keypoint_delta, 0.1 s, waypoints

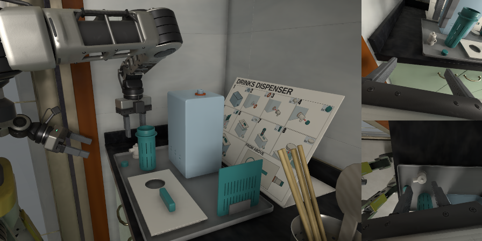R -158 277 784, 0 100 0, 79 0 62, 44. L -326 326 766, 86 45 25, 28 0 -96, 110. Base. Camera 1205, 0 29 96, 100 1 0

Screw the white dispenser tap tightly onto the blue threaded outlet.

R501532500500500501500500500 L500500499 B500500500
